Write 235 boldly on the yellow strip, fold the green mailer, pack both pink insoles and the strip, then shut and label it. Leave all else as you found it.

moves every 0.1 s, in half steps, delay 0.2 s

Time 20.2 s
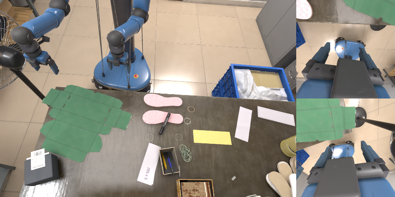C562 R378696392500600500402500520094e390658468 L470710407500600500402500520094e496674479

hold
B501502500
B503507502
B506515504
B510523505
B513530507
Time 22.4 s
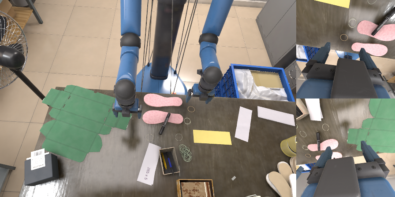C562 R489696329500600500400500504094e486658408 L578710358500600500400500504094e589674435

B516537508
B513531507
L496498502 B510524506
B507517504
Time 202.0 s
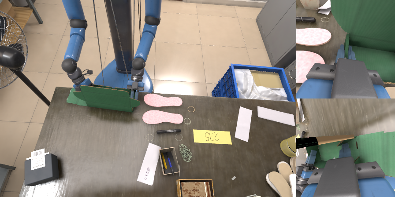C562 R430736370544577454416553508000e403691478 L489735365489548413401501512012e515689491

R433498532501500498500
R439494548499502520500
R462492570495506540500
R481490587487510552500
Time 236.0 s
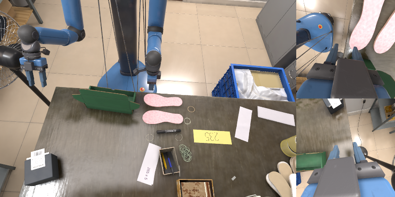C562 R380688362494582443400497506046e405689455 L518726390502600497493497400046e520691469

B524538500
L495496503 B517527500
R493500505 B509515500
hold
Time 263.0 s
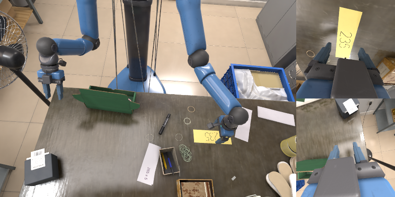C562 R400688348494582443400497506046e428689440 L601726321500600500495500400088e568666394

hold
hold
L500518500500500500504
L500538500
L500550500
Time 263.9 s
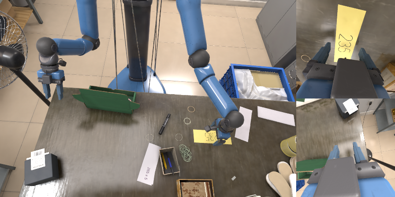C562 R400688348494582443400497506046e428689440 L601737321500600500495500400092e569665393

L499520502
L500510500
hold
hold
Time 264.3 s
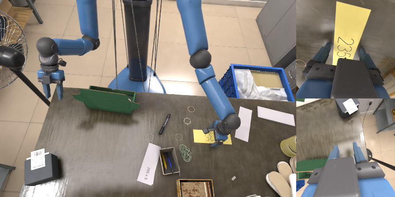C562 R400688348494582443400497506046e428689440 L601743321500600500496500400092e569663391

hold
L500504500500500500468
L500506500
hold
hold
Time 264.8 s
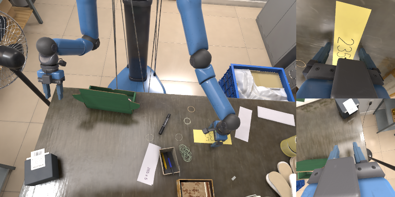C562 R400688348494582443400497506046e428689440 L601743320500600500496500400092e569662391

hold
hold
hold
L500504500
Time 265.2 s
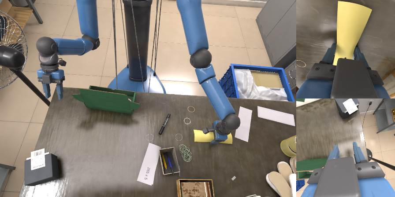C562 R400688348494582443400497506046e428689440 L601743321500600500496500400060e570662390

L500498500
L500488500
L500474500
L500464500
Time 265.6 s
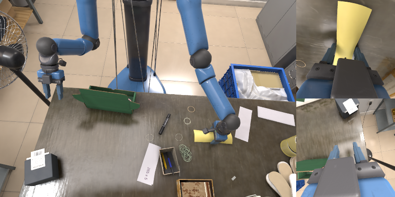C562 R400688348494582443400497506046e428689440 L601743321500600500496500400060e569663391

L502456501
L502454501
L500458500
L500468500
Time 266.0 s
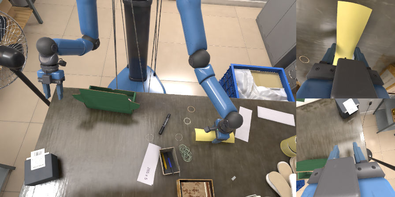C562 R400688348494582443400497506046e428689439 L601736320500600500496500400060e569665393

L500482500
hold
hold
hold
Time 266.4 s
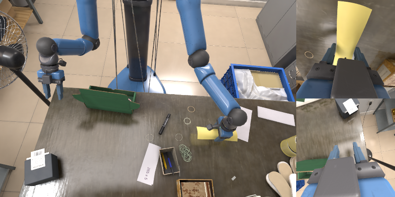C562 R400688348494582443400497506046e428689440 L601729320500600500496500400060e568666393

L491484508
L477468517497502500500
L453470534494502500500
L430478548494504500500
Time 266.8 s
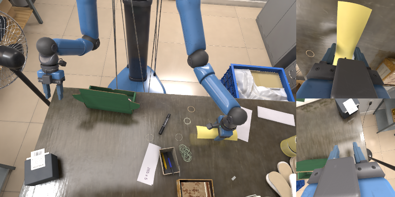C562 R400688348494582443400497506046e428689440 L599727322500600500496500400060e568666394

L414482561494504500500
L405482566493504502500
L402480569493504502500
L402480569493504502500
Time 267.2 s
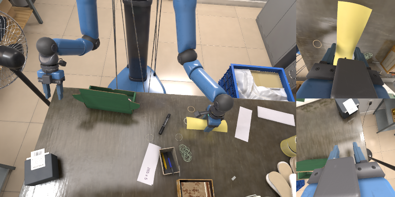C562 R400688348494582443400497506046e428689440 L584721332500600494493494400060e559678407

L402480569492504501500
L403480567492506501500
L402480569490506502500
L400480565490504502500
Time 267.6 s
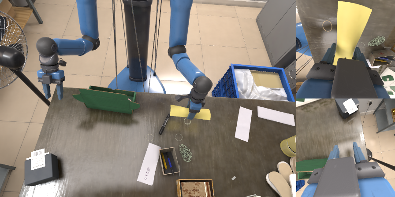C562 R400688348494582443400497506046e428689440 L562717347499599488490488401060e548687425

L395484552493502502500
L387490540496502502500
L382496528497502503500
L379498518
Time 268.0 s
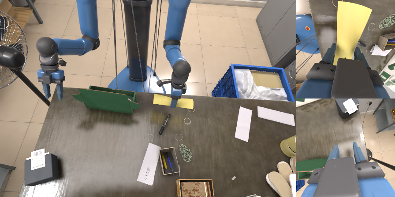C562 R400688348494582443400497506046e428689440 L540713360499598481487481403060e543691442

L379496515
L378496517500500503500
L378498517
L378498517500500503500
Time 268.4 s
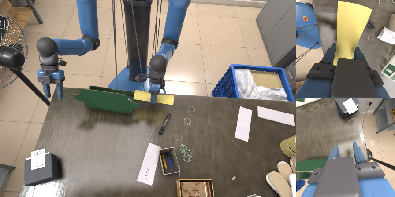C562 R400688348494582443400497506046e428689440 L514712364498598480486480403060e540691443

L379498515502500504500
L376500516
L378502514504500501500
L381504514507500501500
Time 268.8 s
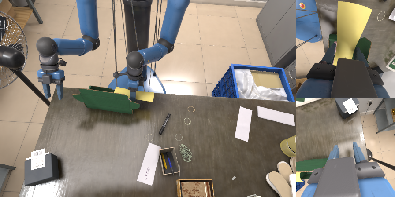C562 R400688348494582443400497506046e428689440 L487712368497598481487480403060e533690438

L387514512508500499500
L402528511510500498500
L438546508510500498500
L473562504510500501500
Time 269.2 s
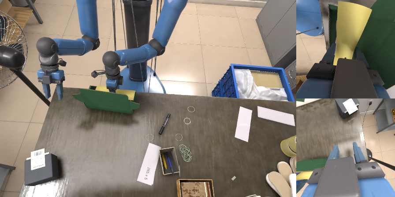C562 R400688348494582443400497506046e428689440 L462714371498599486487486402060e520686430

L493570499510500501500
L500566500508500499500
L500554500
L500542500502500501500
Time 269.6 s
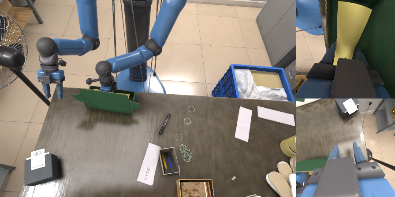C562 R400688348494582443400497506046e428689440 L457728372500600493486493401060e516684428

L500534500
L500530500
L500518500
hold
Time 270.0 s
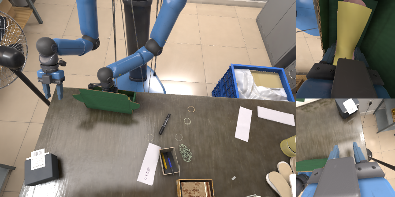C562 R400688348494582443400497506046e428689440 L457737372500600495487495401060e516684428

hold
R503500497498490499489 L500502500500500500518
R508500494497478497500
R512498489495466496500
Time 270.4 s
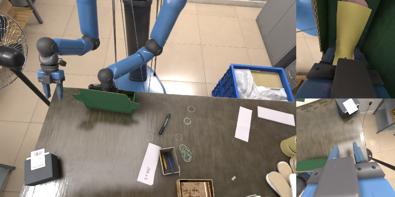C562 R401688348495582443400497505046e428689440 L457738372499600495487495401060e516684428

R517498486494454492500
R519498484492446491500
R521498484491440492500 L500498503
R523498485491438492500 L500480503
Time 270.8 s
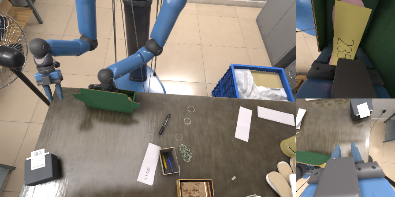C562 R404688345515579441403501476035e425688438 L457739372499600495487495401078e516684428

R522496487492438491500 L500456500
R520496488492438491500 L500430503492500501500
R519496490489438491500 L505410507486500504500
R519496490482444493500 L525402511487502515500
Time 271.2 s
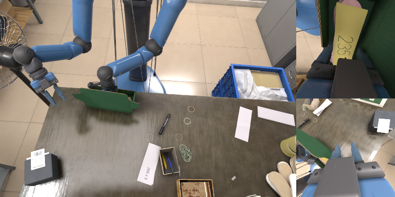C562 R408687342546574451425503434035e418685430 L457732372499600494487494401078e516684428

R519496487477454493500 L549404513492502528500
R516496487477464496500 L579426518503502542500
R513496490480472499500 L599448519511504554500
R509496492486480498500 L602456513512506557500
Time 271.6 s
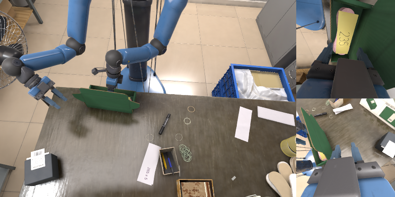C562 R412687339567565464457495410035e413681423 L464711374483598487487484402078e523687433

R505498494490486499500 L594458507512506557500
R503500497494492500500 L575462483513506559500
R500500500497498500500 L554466449515506560500
L537472413515506563500
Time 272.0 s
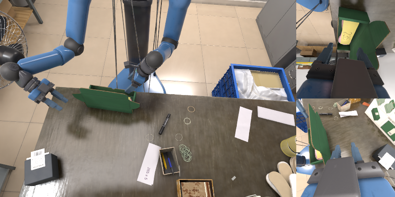C562 R414686338573561468470486406035e411679420 L485702376443582497489488401078e540691444

L522478388513504561500
L516478382513504559500
L514478391513504553500
L513480401510502547500
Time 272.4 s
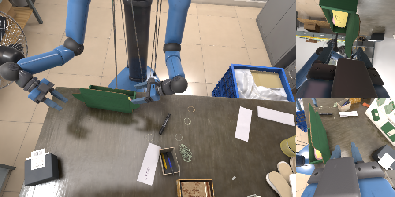C562 R414686338573560467470485406035e411679420 L492696356412547507489494401078e542689432

L510484414509502542500
L508486426509502536500
R500500500 L508488441507502529500
L505494460504502520500
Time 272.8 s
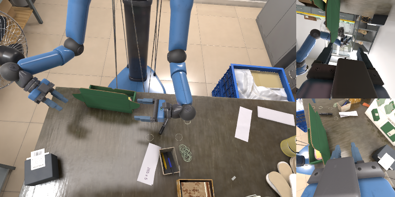C562 R414686338573560467470485406035e411679420 L495692335402512513487498401078e546681410

L503498481
L501498496
hold
hold
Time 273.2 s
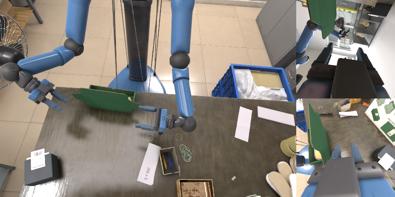C562 R414687337573561468470485406035e411679420 L496690328401500514486499401078e547674398

hold
hold
B494498500
B482494500
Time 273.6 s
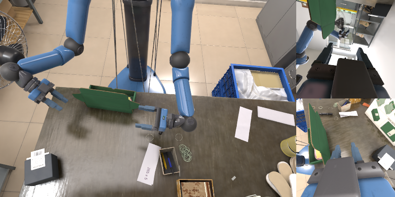C562 R414686337573560467470485406035e411679420 L496690328401500514486499401078e547674398

B467490500
B457487499
B455486499
B461487499
